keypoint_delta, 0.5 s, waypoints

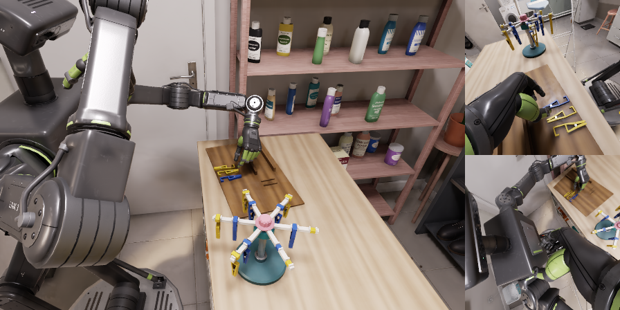R -275 232 526, -82 57 -1, 41 60 69, 49, tips 15 15 124, 21 79 125, 4 79 125, -12 80 122, -27 82 110. L 34 676 889, -38 92 -12, -27 2 96, 14, tips 15 -26 125, 15 -68 126, 6 -44 74, -10 -40 66, -21 -39 60. Base. Camera 759, 1 59 81, 100 -2 0

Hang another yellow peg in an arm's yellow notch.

R500500501498497496502503502t500500500i500500500m500500500r500500500l500500500 L486541551501500518497501508t500501500i500500500m500500500r500501499l500500499 B501501500
